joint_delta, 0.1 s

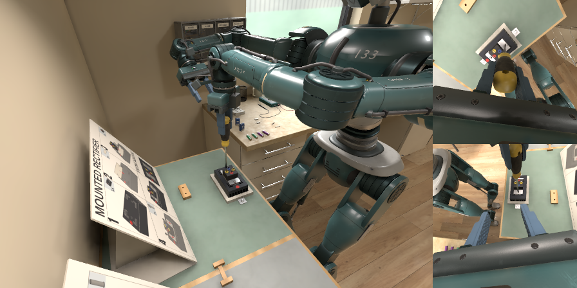R joints 112 72 -112 94 -36 85 -87, 406 -285 265, -19 70 -68, 97 26 -1, 54. L joints 93 -6 -85 78 92 -95 -151, 408 -118 215, 0 0 -100, -81 -58 0, 32. Torso joints 419. Base. Camera 647 416 528, -31 -79 -54, -92 39 -5

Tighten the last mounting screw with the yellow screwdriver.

R501500500501500500501500 L505500505500504495551468 B500500500
